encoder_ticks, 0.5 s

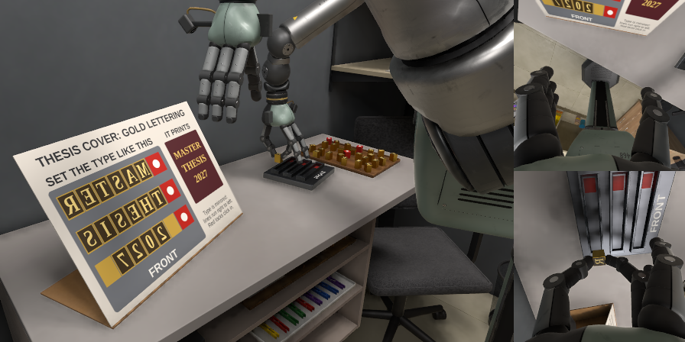R joints -44 136 19 106 -51 24 -31, 485 -390 931, -7 1 -100, -98 18 7, 13, tips 0 -17 144, 23 79 145, 0 15 146, -23 79 145. L joints 145 20 -108 113 -71 48 -87, 408 51 1179, 0 0 -100, 0 -100 0, 126, tips 0 76 145, 23 -74 147, 0 -74 147, -23 -74 147. Torso joints 718. Base. Camera 147 613 1316, 35 -85 -39, -92 -38 1
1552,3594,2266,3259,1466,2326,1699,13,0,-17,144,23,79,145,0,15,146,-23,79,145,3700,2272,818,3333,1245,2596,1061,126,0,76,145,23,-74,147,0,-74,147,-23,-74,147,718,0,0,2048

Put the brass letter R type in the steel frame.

1541,3600,2266,3255,1471,2314,1702,0,0,-2,139,23,79,145,0,-7,136,-23,79,145,3700,2272,818,3333,1245,2596,1060,126,0,76,145,23,-74,147,0,-74,147,-23,-74,147,718,0,0,2048
